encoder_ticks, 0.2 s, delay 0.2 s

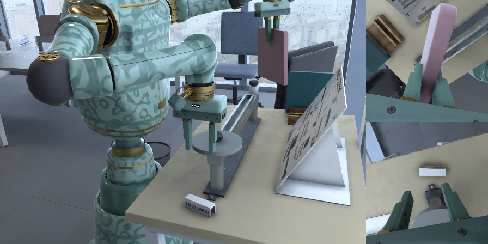R joints 71 69 -68 120 -136 114 102, 402 -327 200, -1 0 -100, -100 2 1, 46. L joints 103 49 -77 104 144 -131 -127, 475 237 355, 5 -2 -100, -78 -63 -3, 16. Torso joints 329. Base. Camera 644 -1009 559, -35 85 -38, 93 37 -4
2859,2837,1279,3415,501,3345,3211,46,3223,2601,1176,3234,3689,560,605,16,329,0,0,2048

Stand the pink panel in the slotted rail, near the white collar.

2859,2837,1280,3415,502,3344,3211,46,3168,2545,1209,3370,3700,565,498,0,329,0,0,2048
